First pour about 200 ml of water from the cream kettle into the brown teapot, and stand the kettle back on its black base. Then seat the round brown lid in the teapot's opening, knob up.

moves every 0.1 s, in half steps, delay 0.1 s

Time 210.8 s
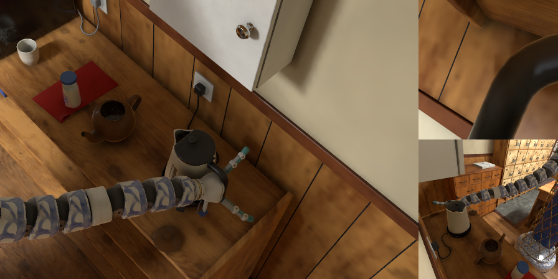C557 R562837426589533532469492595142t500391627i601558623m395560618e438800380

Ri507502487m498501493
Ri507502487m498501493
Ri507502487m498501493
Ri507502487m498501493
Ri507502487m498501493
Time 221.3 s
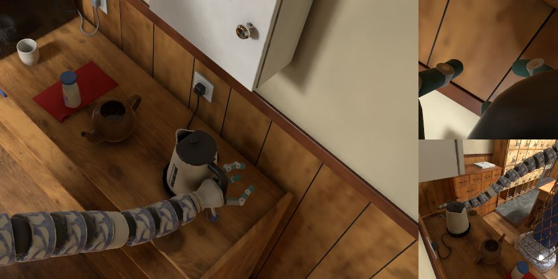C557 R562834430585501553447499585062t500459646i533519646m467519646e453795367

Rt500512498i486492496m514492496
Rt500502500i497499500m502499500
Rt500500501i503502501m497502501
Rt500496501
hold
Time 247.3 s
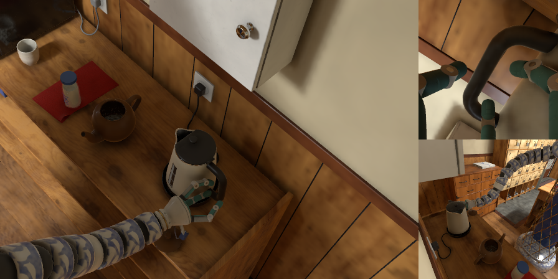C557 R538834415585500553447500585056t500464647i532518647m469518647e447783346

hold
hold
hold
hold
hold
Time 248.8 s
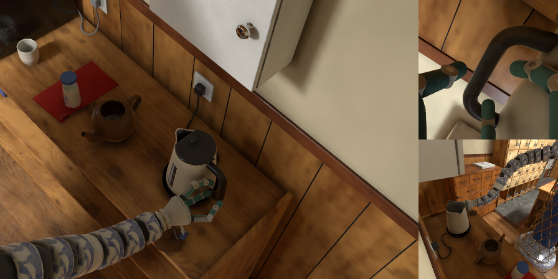C557 R538834415585500553447500585056t500464647i532518647m469518647e447784346

Re478530482
Re480530483
Re477530486
Re477530489
Re481528490
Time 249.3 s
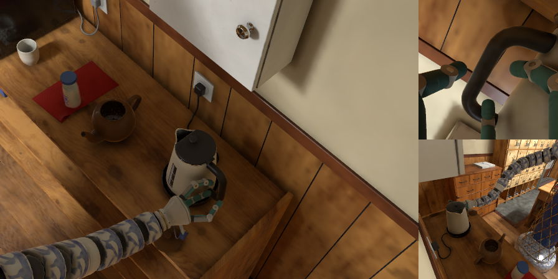C557 R538833415585500553447500585056t500464647i532518647m469518647e442789343

Re479528492
Re479528495
Re479524495
Re482524498
R496498501e482522500
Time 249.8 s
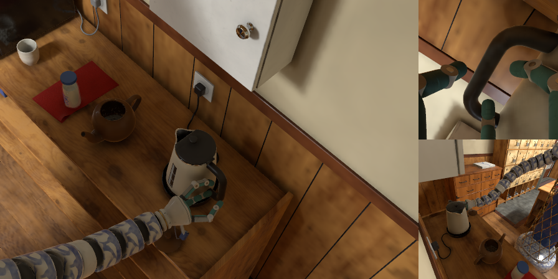C557 R538834415585500553447500585056t500464647i532518647m469518647e437795342

Re482520500
Re481520503
Re481520503
Re483520505
hold
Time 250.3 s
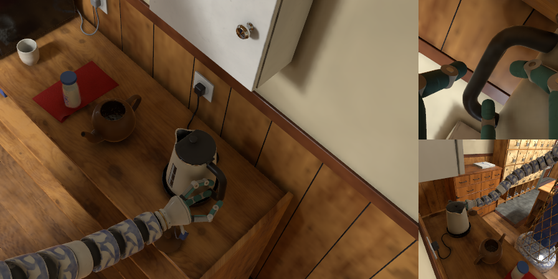C557 R539834415585500553447500585056t500464647i532518647m469518647e434799343

Re484516506
hold
Re484518509
hold
Re484516509
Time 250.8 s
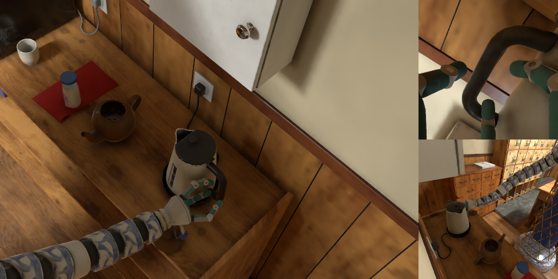C557 R538834415585500553447500585056t500464647i532518647m469518647e431802344

hold
Re485514510
hold
Re488512511
hold
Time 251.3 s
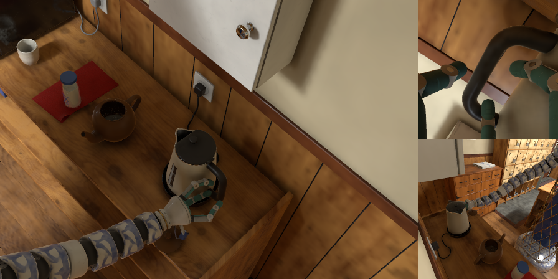C557 R538834415585500553447500585056t500464647i532518647m469518647e428804345

Re487512512
hold
Re488512513
hold
Re489510512
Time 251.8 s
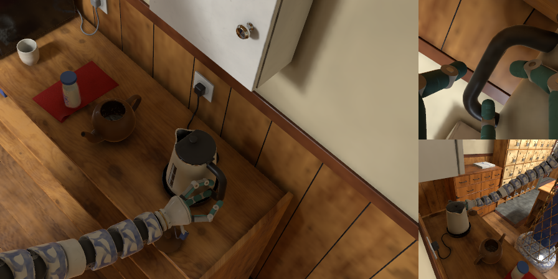C557 R539833415585500553447500585056t500464647i532518647m469518647e426806348

hold
Re489508512
hold
Re491508514
hold
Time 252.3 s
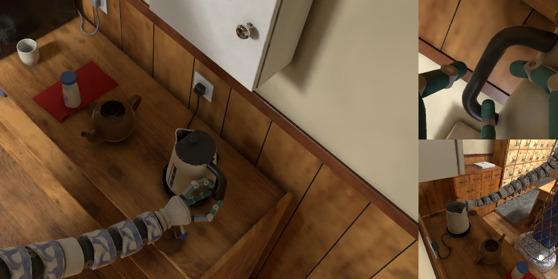C557 R538834415585500553447500585056t500464647i532518647m469518647e424807350

Re491508514
hold
Re489508515
hold
Re491508516
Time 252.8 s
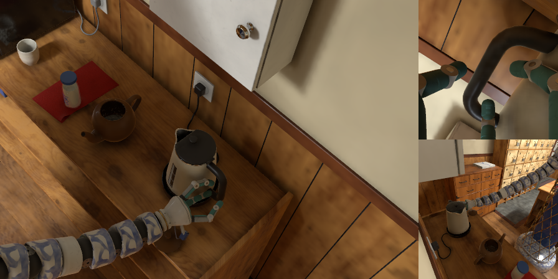C557 R538834415585500553447501585056t500464647i532518647m469518647e422808352

hold
Re491508516
hold
Re492508518
hold
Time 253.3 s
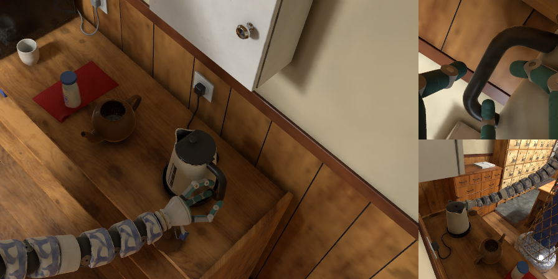C557 R539834415585500553447500585056t500464647i532518647m469518647e421809355

Re490508519
hold
Re490508519
hold
Re489510521
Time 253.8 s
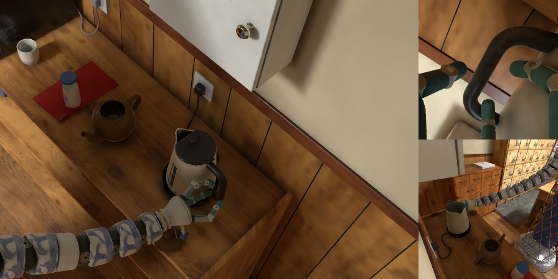C557 R539833415585500553447501585056t500464647i532518647m469518647e419810358

hold
Re493512519
hold
Re489512518
hold
